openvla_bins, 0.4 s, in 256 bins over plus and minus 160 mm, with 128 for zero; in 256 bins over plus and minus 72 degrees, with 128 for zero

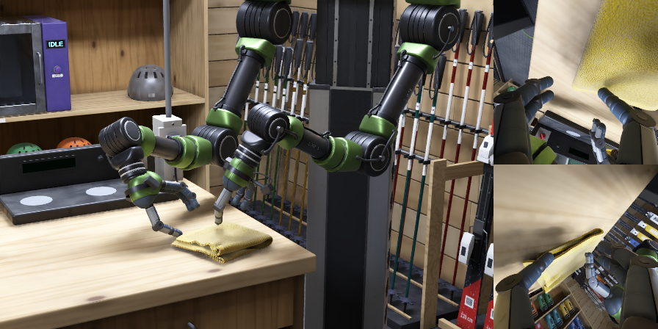R -144 123 1887, 75 60 29, 35 -72 60, 66, tips 0 -42 145, 12 41 146, -12 41 146. L -39 106 1920, -21 75 62, -57 42 -70, 67, tips 0 43 146, 12 -41 147, -12 -41 147. Camera 1561, 0 -97 -26

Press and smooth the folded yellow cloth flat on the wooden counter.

135 131 122 128 128 128 134 128 128 128 128 128 128 128 128 128 128 128 128 128 128 128 135 128 128 128 128 128 128 128 128 128
